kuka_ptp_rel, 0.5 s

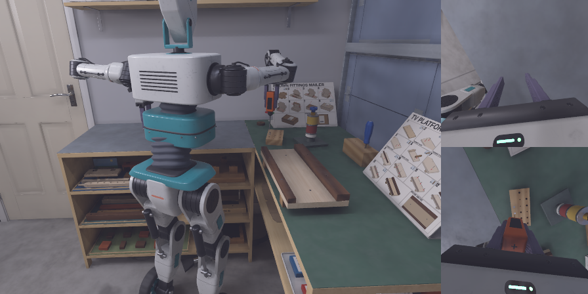R joints 90 22 -77 54 -97 101 32, 604 -204 203, -1 0 -100, -2 -100 0, 42. L joints 60 97 -73 127 85 -78 -42, 296 419 102, 0 0 -100, 96 29 0, 60. Torso joints 387. Base. Camera -836 -658 542, 82 44 -36, 47 -88 -2

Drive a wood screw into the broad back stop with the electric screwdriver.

R: PTP_REL {A1 -1.47, A2 -0.15, A3 -0.52, A4 -0.69, A5 -0.59, A6 -1.77, A7 -0.62}
R: GRIP(31.7)
